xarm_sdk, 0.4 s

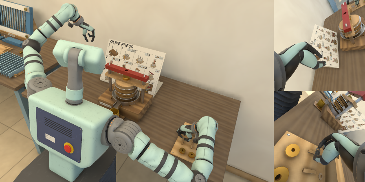R 403 -407 812, 0 0 -100, 34 94 0, 4, tips 15 26 90, 16 49 92, 5 38 54. L 579 301 1119, -1 0 -100, -65 76 1, 6, tips 13 -26 104, 13 -53 105, 6 -36 62. Base. Camera -395 -504 1720, 71 34 -62, 46 -88 5
right.set_servo_cartesian([403.1, -407.4, 811.9, 179.8, 0.1, 160.2])
right.set_gripper_position(42)
right.move_thumb(14.6, 26.4, 90.3)
right.move_index(15.9, 48.5, 91.6)
right.move_middle(5.2, 37.6, 54.3)
left.set_servo_cartesian([578.8, 301.4, 1118.9, 179.5, -0.3, -139.5])
left.set_gripper_position(67)
left.move_thumb(13.2, -25.7, 104.3)
left.move_index(12.7, -53.0, 105.3)
left.move_middle(5.7, -36.4, 62.4)
base.move(0.0, 0.0, 0.0)

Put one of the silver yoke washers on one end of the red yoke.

right.set_servo_cartesian([413.9, -362.5, 878.0, 179.9, 0.0, 161.6])
right.set_gripper_position(1)
right.move_thumb(14.8, 29.4, 89.0)
right.move_index(16.3, 45.6, 90.3)
right.move_middle(5.2, 37.7, 54.0)
left.set_servo_cartesian([579.1, 301.5, 1118.7, 179.6, -0.3, -139.5])
left.set_gripper_position(72)
left.move_thumb(13.2, -25.6, 104.3)
left.move_index(12.6, -53.0, 105.2)
left.move_middle(5.6, -36.3, 62.4)
